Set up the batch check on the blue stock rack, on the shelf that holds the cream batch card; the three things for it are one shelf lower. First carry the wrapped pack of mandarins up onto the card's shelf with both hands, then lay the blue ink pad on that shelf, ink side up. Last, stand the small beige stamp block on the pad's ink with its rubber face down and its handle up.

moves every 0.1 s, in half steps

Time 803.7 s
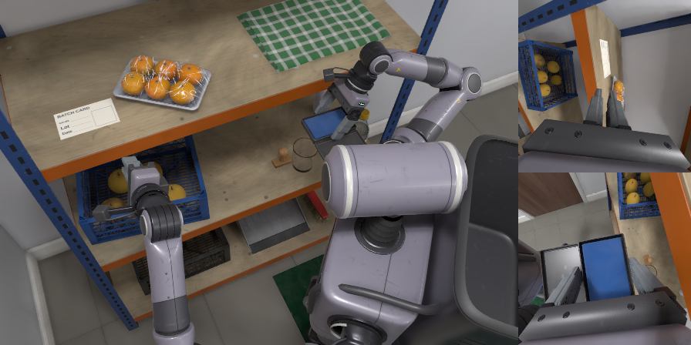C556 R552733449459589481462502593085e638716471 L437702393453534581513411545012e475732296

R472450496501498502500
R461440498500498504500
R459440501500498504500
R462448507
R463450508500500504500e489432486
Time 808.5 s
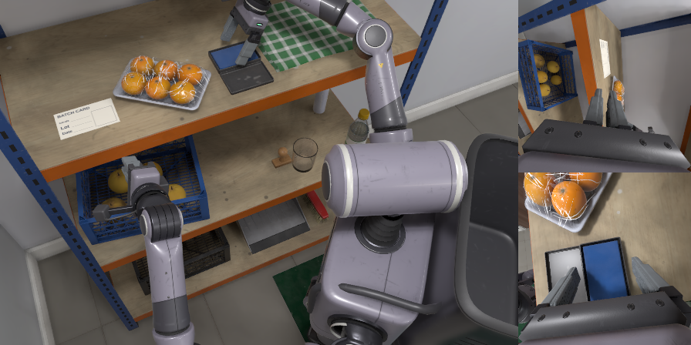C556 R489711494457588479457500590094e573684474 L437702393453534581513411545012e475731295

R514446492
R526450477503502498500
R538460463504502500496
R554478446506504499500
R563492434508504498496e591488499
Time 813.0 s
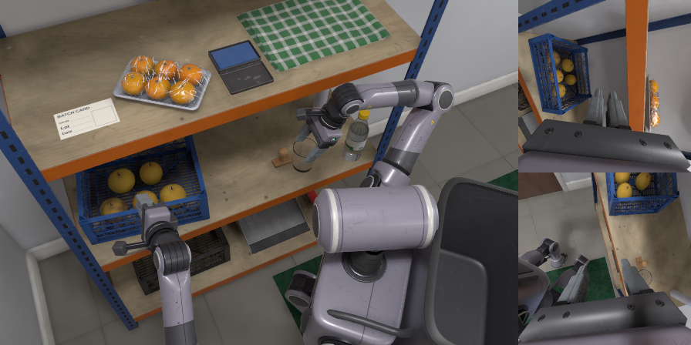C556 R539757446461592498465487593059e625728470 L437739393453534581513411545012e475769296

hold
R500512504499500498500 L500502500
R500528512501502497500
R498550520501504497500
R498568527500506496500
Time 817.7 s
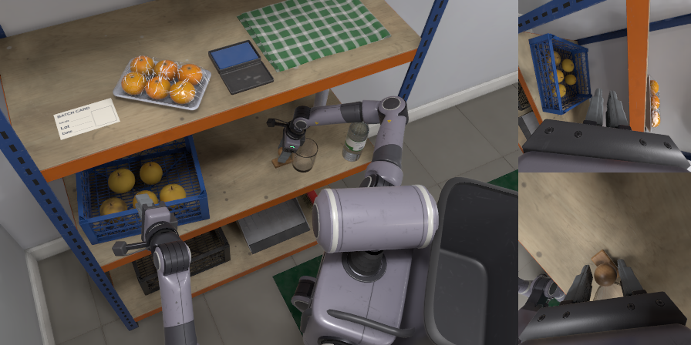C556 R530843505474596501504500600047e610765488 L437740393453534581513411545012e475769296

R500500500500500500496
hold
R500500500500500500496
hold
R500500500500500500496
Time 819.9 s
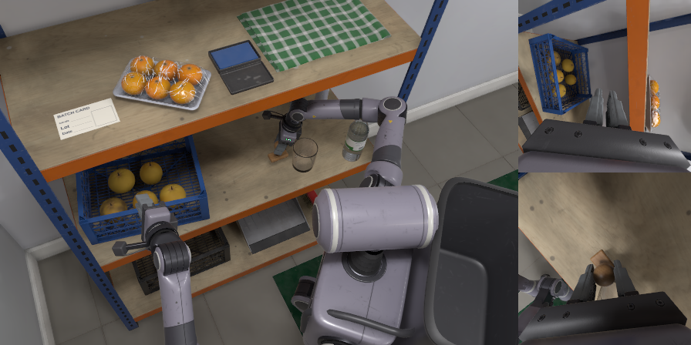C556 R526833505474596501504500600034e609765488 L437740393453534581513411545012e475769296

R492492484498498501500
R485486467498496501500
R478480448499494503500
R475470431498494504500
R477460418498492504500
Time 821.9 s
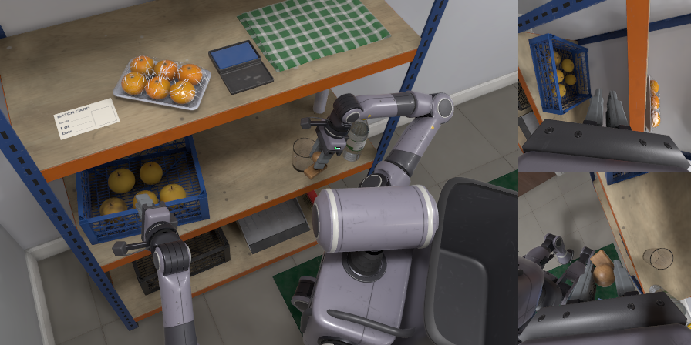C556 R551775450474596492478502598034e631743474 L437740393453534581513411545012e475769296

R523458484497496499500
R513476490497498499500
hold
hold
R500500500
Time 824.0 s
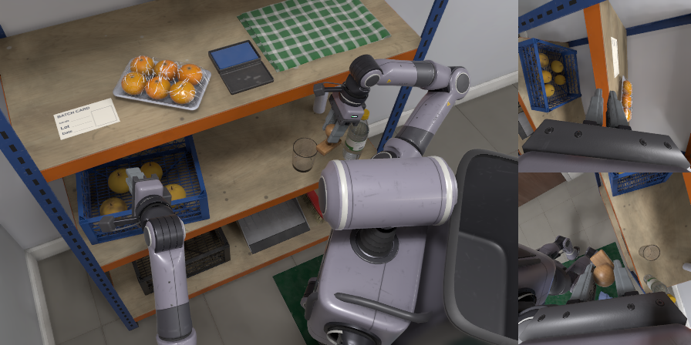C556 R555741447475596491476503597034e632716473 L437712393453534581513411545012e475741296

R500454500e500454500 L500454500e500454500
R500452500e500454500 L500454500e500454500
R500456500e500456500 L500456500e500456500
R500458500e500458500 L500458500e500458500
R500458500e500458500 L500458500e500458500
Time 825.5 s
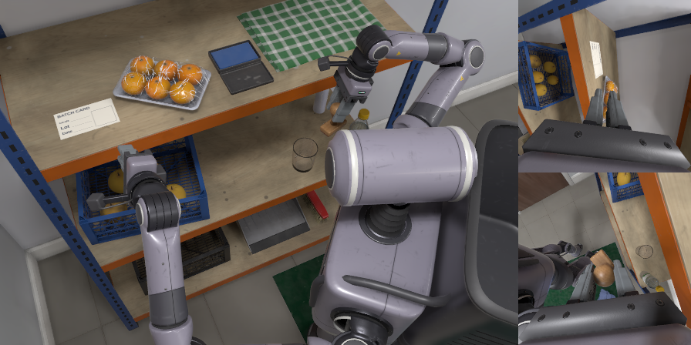C556 R555721447475596491476503597034e632695473 L437692393453534581513411545012e475722296

R493482500500504500500
R484464500503508501500
R473446502503510501500
R459432506503512501500
R445426514501514502500
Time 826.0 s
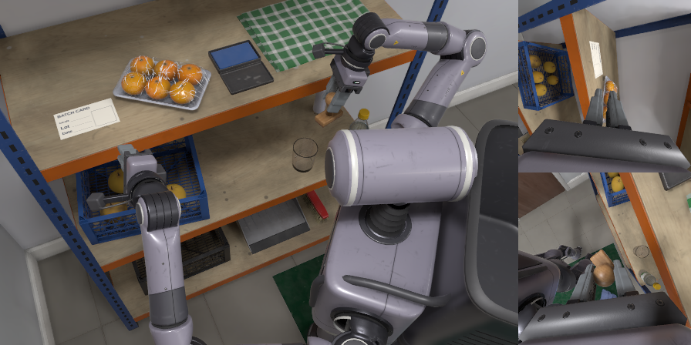C556 R550711448474596494483502599034e628684470 L437692393453534581513411545012e475721296

R434428523501516502500
R428434532502516503500
R422444542502516503500
R419452548503514505500e434456491
R419462556501514506500e428474508
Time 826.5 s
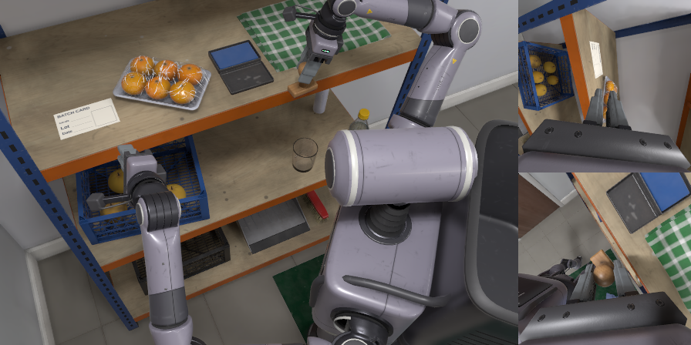C556 R531694456472596499497500600034e613666463 L437692393453534581513411545012e475721296

R419470560501512506500e425490519
R421478566500512504500e425490515
R420484569500512504500e424496513
R423490570502510503500e424500513
R425498573501508502500e422506510
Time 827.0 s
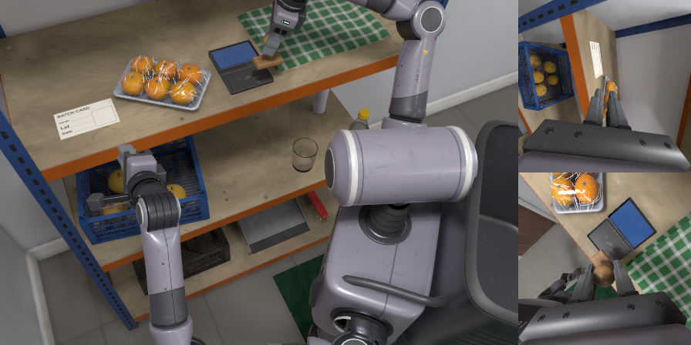C556 R512689471469595502507500600034e593664467 L437692393453534581513411545012e475721296

R429508575500508500500e418514512
R433518575501508497500e416518508
R439526569501508495500e418518503
R446528558501506495500e422522502
R461524544500504496500e438524502
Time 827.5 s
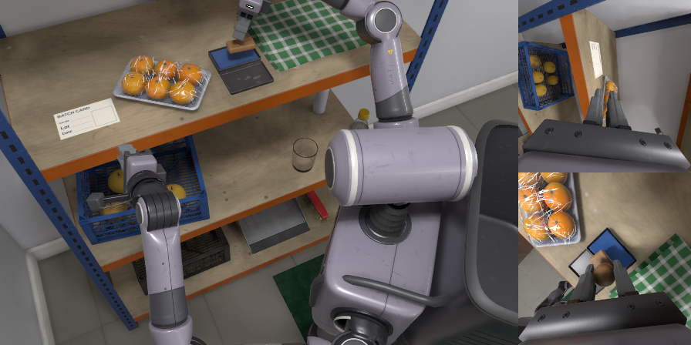C556 R493693491472596504514500599034e571668468 L437692393453534581513411545012e475721296

R476520531e457518502
R486512515499500498500
hold
hold
R503498501
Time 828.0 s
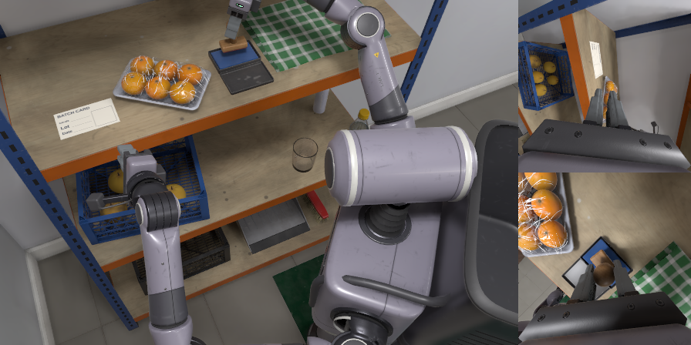C556 R489696495474597503514501599034e564671468 L437692393453534581513411545012e475721296

hold
R502502499
R501508497500496500500
R503516498500492500500
R505522497500490500500
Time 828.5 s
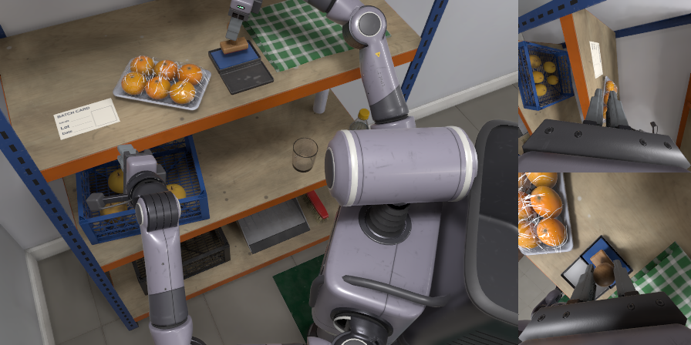C556 R490697495474597502512501599034e566671469 L437692393453534581513411545012e475721296

R503522498500492500500
R502520499
R500516500
R500510500
R500504500
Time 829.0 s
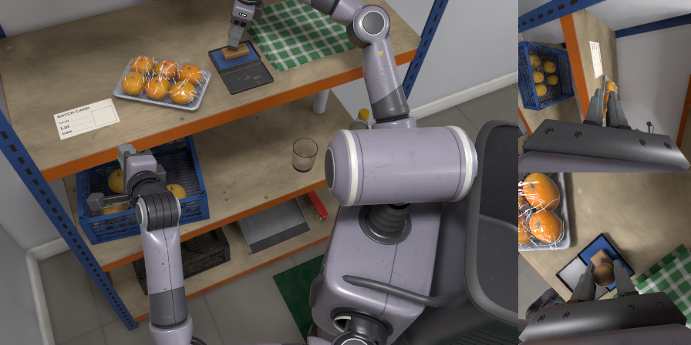C556 R490702494474597502508501600034e568672471 L437692393453534581513411545012e475721296

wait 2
R500502500
R502506499
R502506499
R500508500
hold
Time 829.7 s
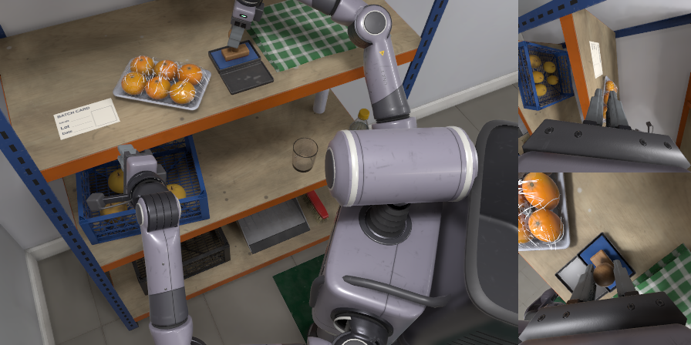C556 R490702494474596502508500600034e569672471 L437692393453534581513411545012e475721296

hold
R498506501500500500540
R498504501500500500540
R498502501499500498540
R498502501499500498540
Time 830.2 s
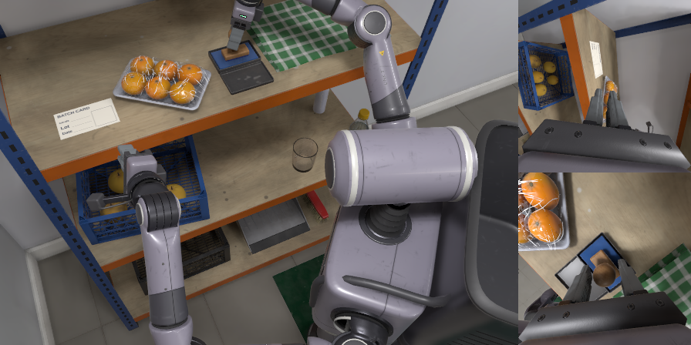C556 R490703494474596502508500600049e568672471 L437692393453534581513411545012e475722296

R500500500500500500511
hold
R507496500
R512492500
R521484499
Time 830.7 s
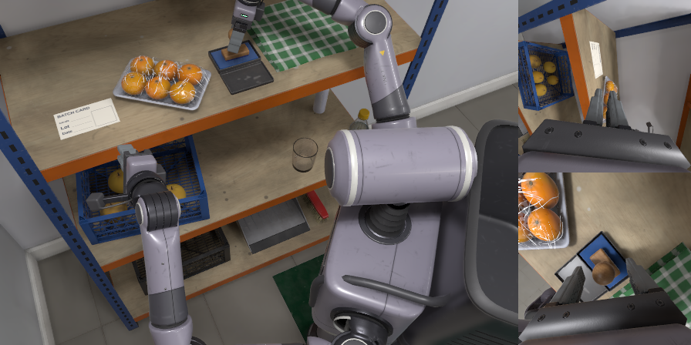C556 R491702494474597502508500600075e570672471 L437692393453534581513411545012e475721296

R528478497
R539472495499500503500
R548470494500500504500
R560468494501502509500
R565470491500502512500
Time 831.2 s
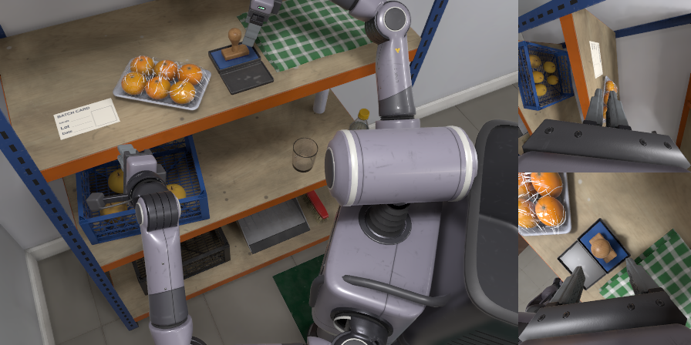C556 R500696493472596502508500600075e581671473 L437692393453534581513411545012e475721296

R569474482501502513500e584520520
R570478472501502513500e581528519
R572480461501502513500e582534516
R571484455500502512500e574538514
R565486454500500512500
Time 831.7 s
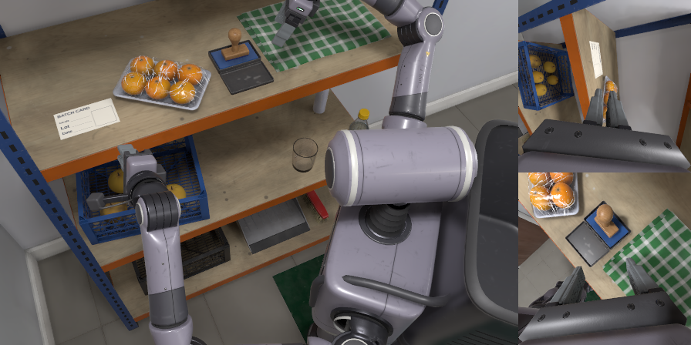C556 R520690486459591504511500599075e603678478 L437692393453534581513411545012e475721296

R558490456501500509500
R541492468500500507500
R527494479500500504500
R513498490
hold
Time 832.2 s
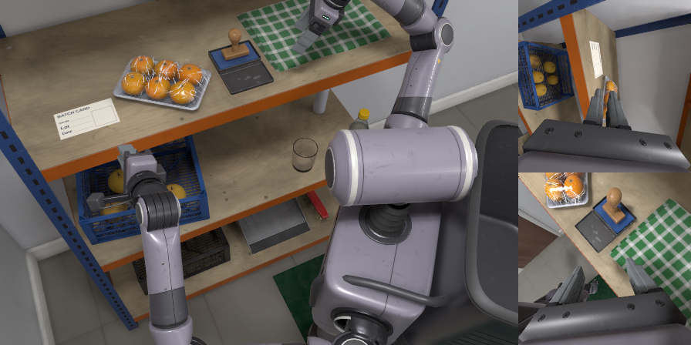C556 R530688478453588505511500599075e611685479 L437692393453534581513411545012e475721296

hold
R500500500
L500500500500500500540
L500500500500500500540
L500500500500500500540
L500500500500500500540
L500500500500500500540
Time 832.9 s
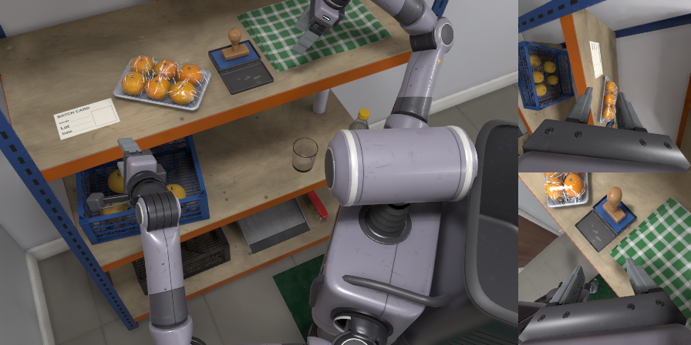C556 R530688478453588505511500599075e611685479 L437692393453534581513411545052e475721296

L500500500500500500540
L500500500500500500540
L500500500500500500540
L500500500500500500512
hold
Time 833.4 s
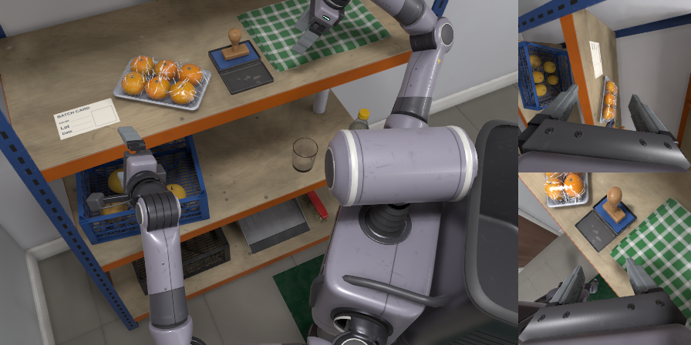C556 R530688478453588505511500599075e611685479 L437692393453534581513411545092e475721296

hold
hold
hold
hold
hold
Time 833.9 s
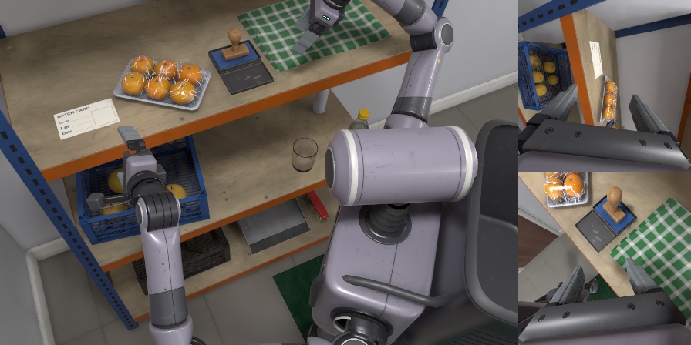C556 R530688478453588505511500599075e611685479 L437692393453534581513411545094e475721296

hold
hold
hold
hold
hold
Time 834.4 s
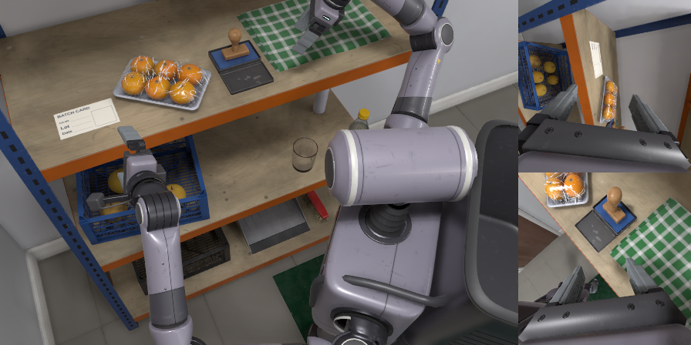C556 R530688478453588505511500599075e611685479 L437692393453534581513411545094e475721296

done
